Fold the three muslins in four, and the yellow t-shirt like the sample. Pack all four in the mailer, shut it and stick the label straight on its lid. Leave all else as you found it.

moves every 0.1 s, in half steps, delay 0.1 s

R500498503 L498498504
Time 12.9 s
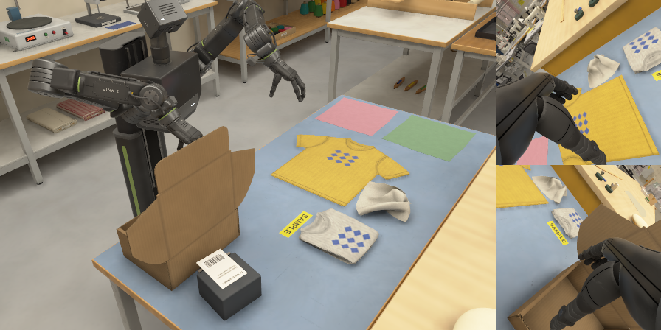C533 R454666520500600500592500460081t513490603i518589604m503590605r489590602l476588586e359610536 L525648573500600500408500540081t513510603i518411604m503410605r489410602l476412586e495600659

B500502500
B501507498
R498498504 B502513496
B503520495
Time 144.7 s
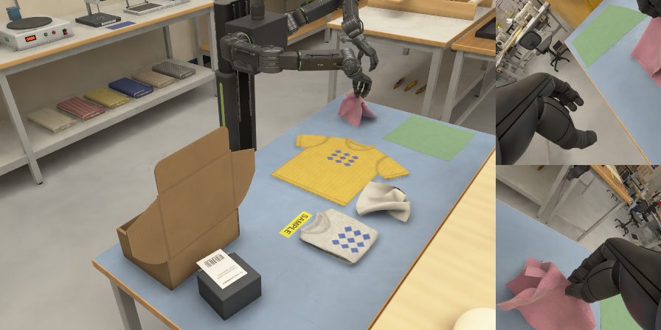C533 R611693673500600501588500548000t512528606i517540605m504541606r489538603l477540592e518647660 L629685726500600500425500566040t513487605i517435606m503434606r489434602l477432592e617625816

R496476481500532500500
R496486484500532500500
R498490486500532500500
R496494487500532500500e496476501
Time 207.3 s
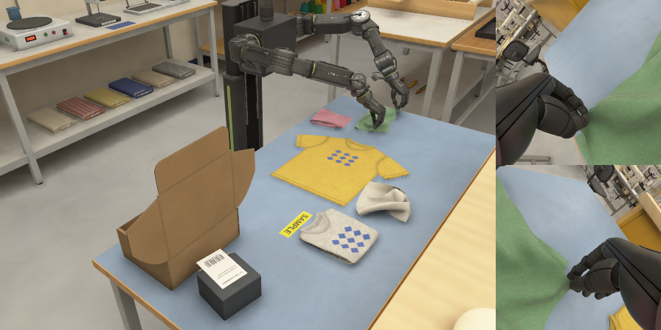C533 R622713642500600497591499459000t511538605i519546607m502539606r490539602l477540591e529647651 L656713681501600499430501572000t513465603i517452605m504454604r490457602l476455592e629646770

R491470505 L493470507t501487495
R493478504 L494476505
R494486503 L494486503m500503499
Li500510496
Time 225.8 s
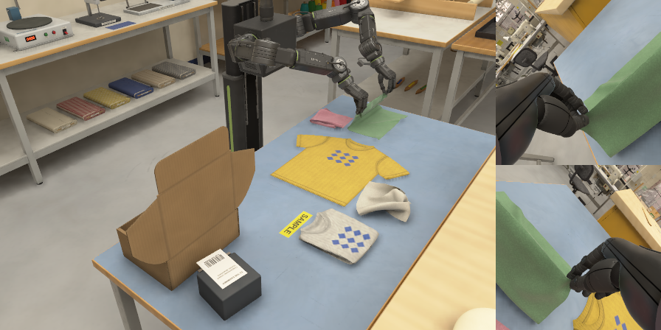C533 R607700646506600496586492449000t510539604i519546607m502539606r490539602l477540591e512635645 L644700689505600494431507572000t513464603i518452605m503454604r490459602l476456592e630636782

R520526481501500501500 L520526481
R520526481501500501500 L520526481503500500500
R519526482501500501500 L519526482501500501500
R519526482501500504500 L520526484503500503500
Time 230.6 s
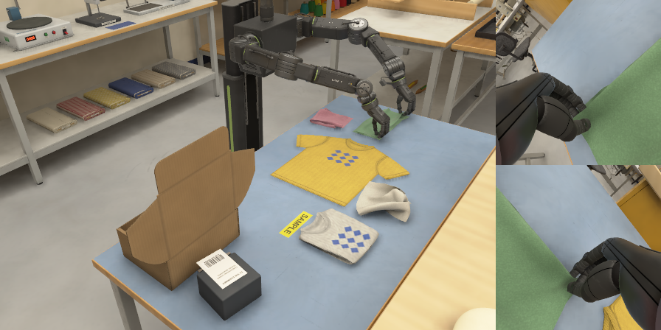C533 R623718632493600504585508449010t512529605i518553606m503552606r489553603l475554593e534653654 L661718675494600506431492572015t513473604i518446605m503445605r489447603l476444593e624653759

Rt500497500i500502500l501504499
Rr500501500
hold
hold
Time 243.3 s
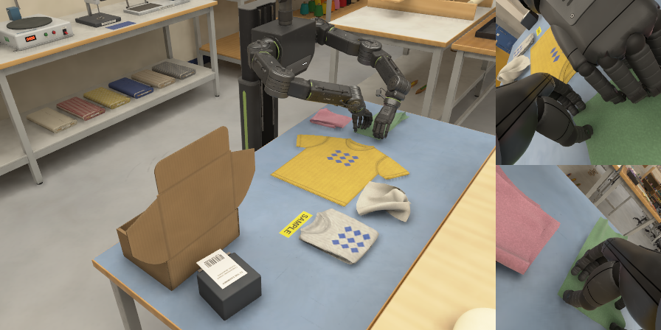C533 R607720648500600500566500575022t512522605i518556605m503556605r490556602l477557592e523655621 L625720633500600500566500575022t512478604i518444605m503444605r489443602l477443592e630666721

R504506507t501500500i500494500m501495500r500495500l500495500 L503506506500500500500i500505500m500505500r500504500l500505500
R504506507t501499500i500494500m500495500r500495500l500495500 L503508506i500505500m500505500r500504500l500506500
R503508506i500494500m500495500r500495500l500495500 L504506507t501497500i500505500m500505500r500504500l500506500
R503506506i500494500m500495500r500495500l500495500 Lt501497501i500505500m500505500r500504500l500506500
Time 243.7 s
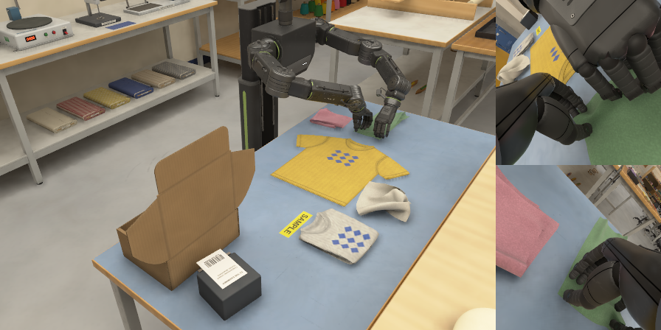C533 R607720649500600500566500575015t512522605i518550606m504550605r489551602l477552592e524655621 L625720634501600500566500575014t512476604i518448605m503449605r489448602l477449592e631666722

R503506506i500493500m500495500r500495500l500495500 L504508507t500497501i500506500m500505500r500504500l500506500
R503508506i500493499m500495500r500495500l500495500 Lt500496500i500506500m500505500r500504500l500506500
Ri500493498m500494500r500494500l501495500 L503508506t500495500i499507499m500506500r500504500l501506500
R501506504m500494499r500494500l501495500 Lt500494500i499508498m500506499r500505500
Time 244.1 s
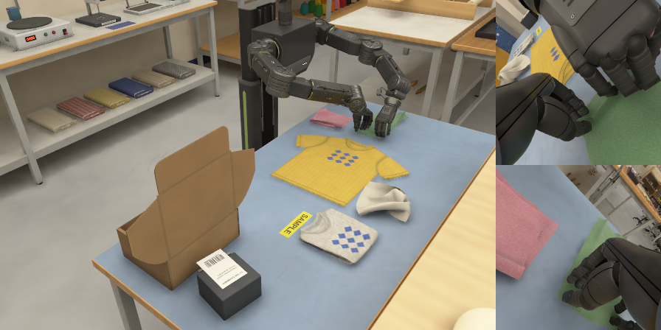C533 R608720649500600500566500575010t512520605i518541605m503543606r489544602l476545592e525655621 L625720634501600500566500575006t512472605i518453606m503455606r489453602l476457592e632666722

Rt501509498m500499499 Lt501495500i500508498m500507499r500505500
Rt501517496i499495498m500498498 L501508504t501491497i500507498m501504498r500507500
R500508503t502523494i499492497m500497498l500499500 L501508504t502484494i499511496m501506497r500505500
Rt502519494i499492496m500496498 Lt502477491i498514494m501508496
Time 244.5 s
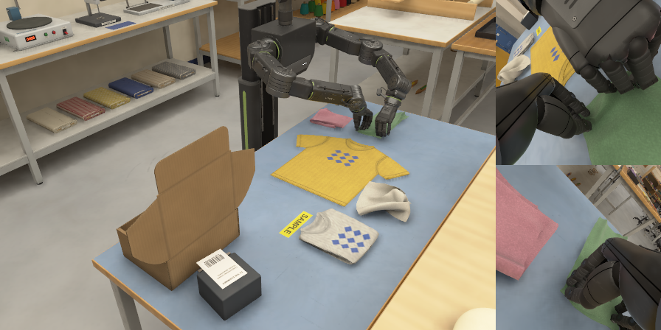C533 R608720649500600500566500575000t512528603i517537604m503540604r489539602l477541592e525655621 L626720634501600500566500575002t512472605i519456606m503458606r489460602l477460592e632666723

Rm501496499 L501506504
Rt503514495i498492496
hold
Rm500497499
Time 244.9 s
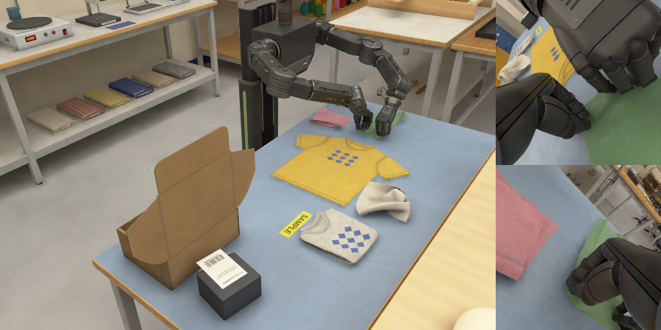C533 R608720650501600500566500575000t511534602i518538604m504537604r489538602l477540592e525655621 L626720635500600500566500575000t512470605i517458605m503458606r489462602l477460592e632666723

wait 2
R499500501 L500502503
R500494503 L501498504501498501500
R500486503 L501492504500498503500
R501478504 L503484506
R503474509499500501500t503512496 L504476510
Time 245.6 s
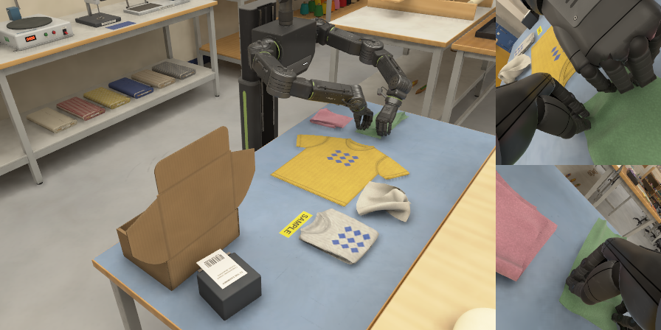C533 R608719650500600500566500576000t512535602i518538604m504538604r489538602l477540592e525655621 L626719635499600500565500576000t512470605i517458605m503459606r489462602l477460592e632665723

R505472511 L505472511499500501500
R508470514497500503500m500496498 L508472514497500503500
R511472515t503512495i498494497m500499498r500504500l500503500 L509472516
R511472515497500503500l500504500 L509472516
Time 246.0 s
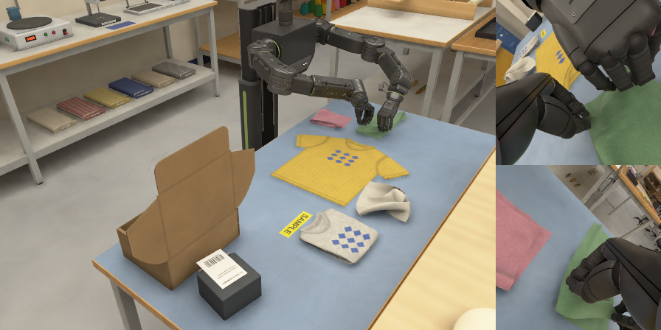C533 R610714651499600499566501575000t512536603i519539604m503538604r489538602l477540592e525652621 L627714636498600499565502576000t512470605i517458605m503459606r489462602l477460592e635663725

R511474515l500503500 L511472515499500501500
R508474514499500501500t502503499i499496499m501500500 L509474513
R508478514499500501500t501497501i500499500m500501501e520482506 L507476513
R507480510 L505480511
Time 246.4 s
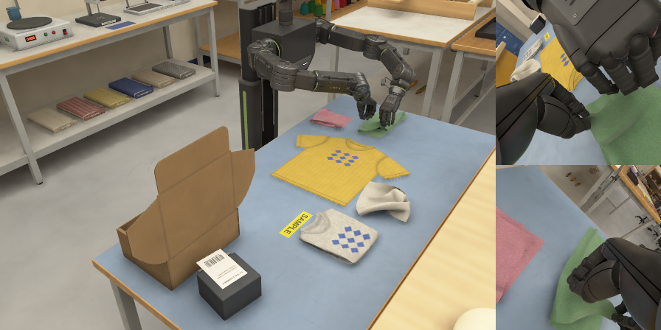C533 R611709653498600498566503575000t512536603i517541605m504540605r489542602l477544592e528649622 L629710638498600498565503576000t512470605i517458605m503459606r489462602l477460592e637661728

R505486509499500501500 L504484510
R503490506
L501496504
L500498503
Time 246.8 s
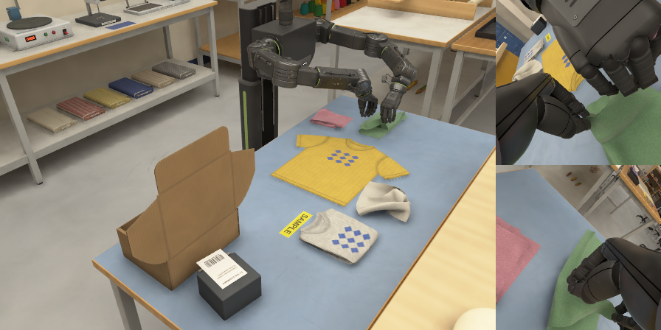C533 R612707654497600497566504575000t512533603i518541605m503540605r489542602l477544592e529647622 L630707639498600498565503576000t512470605i517458606m503459606r489462602l477460592e638660730

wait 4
L499500501
Rt501501500i500498499
hold
L497498503
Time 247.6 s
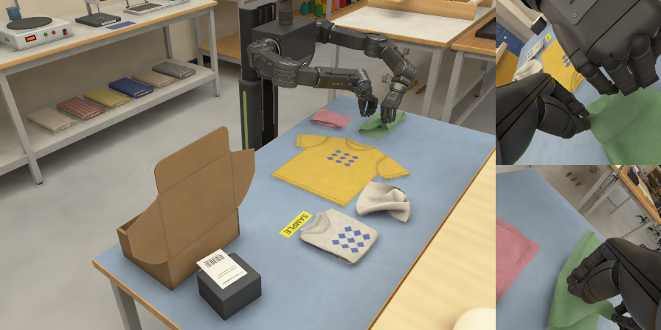C533 R612707654497600497566504575000t512533603i518541605m503540605r489542602l477544592e529647622 L630707639498600498565503576000t512470605i517458605m503459606r489462602l477460592e638660729

hold
hold
R497502500i499499500 L497502500
R496506498501500499500t501496500i500504501m500506500r500505500l499505501 L493506496
R495508494t501488501i501514501m499517502r500510500l499511501 L488512493501500499500
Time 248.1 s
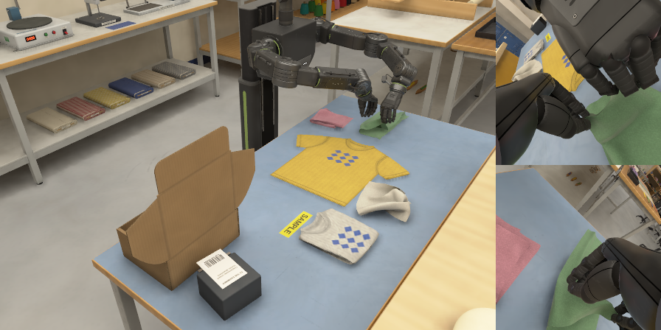C533 R612707654497600497566504575000t512534603i518541605m503540605r489542602l477544592e529647622 L630707639498600498565503576000t512470605i517458605m503459606r489462602l477460592e638660729

R492510491503500497500t501483501i500520500m500518500r500518500l500516500 L485516490
R489510488503500497500t500486501i500517500r500513500l500514499 L483518488502500496500
R489512488503500494500i499511499m501509499r500509500l501508499 L482522487502500496500
R489512488t500497500r500506500l501506499 L482524487502500496500
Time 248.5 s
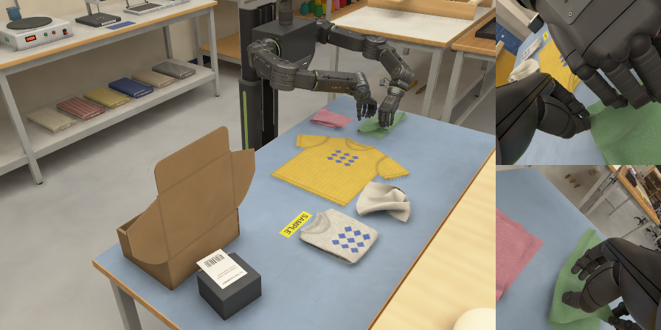C533 R611709652499600499566501575030t512517605i518560606m503559605r489559602l476561592e527649622 L627711637499600499565501576000t512470605i517458605m503459606r489462602l477460592e636661727

R489510488m500503500r500504500 L483524488503500497500
R490508490l500503500 L485522487503500497500
R492506491 L486520488503500497500
R492504494 L488518493
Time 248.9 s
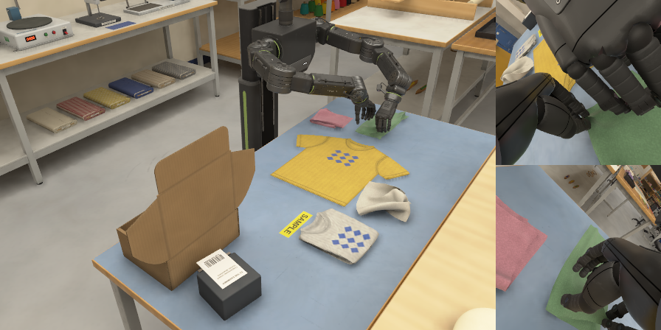C533 R609711650501600500566500576035t513516604i517563605m503563605r489564602l477565592e524651621 L625715634501600501565499576000t512470605i517458605m503459606r489462602l477460592e632663723

R493504496501500499500 L490514495501500499500
hold
hold
hold
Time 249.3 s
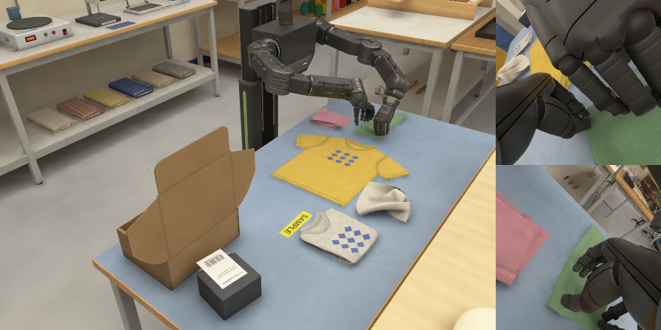C533 R608712649501600501566499576035t513516604i517563605m503563605r489564602l477566592e523652621 L623718632501600502566497576000t512470605i517458605m503459606r489462602l477460592e630665720

R500498503 Lt502480492i499512495m501506496
Lt502487495i500504498m500500498r499494501l498494501
Lt501503499i501490501m500489499r499485501l497482502
Lt501514500i501481500m500480500r499478500l499478501
Lt500517501i500482500m501483500r500480500l501480499
Li500487499m500488500r501489499l502491498
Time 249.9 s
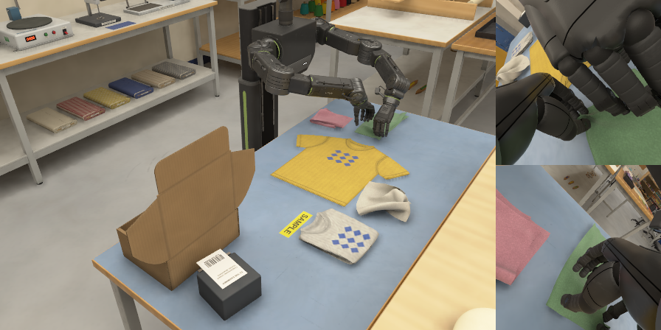C533 R608712649501600501566499576035t513516604i517563605m503563605r489564602l477566592e523652621 L623718632502600502566497575011t513473604i518449606m503448605r488448603l474445594e630665720

Lt500505500r501495499
Li500498500m500498500l501499499
hold
hold
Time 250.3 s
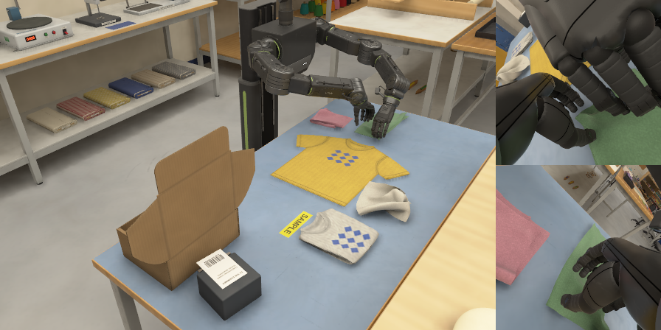C533 R608712649501600501565499576035t513516604i517563605m503563605r489564602l477566592e523652621 L623718632502600502566497575036t513485605i518436605m503437605r489436602l477436592e630665720

Li500501500
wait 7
L500494506
L501490507
L504486507497500500500
L504484507496500501500e508488506
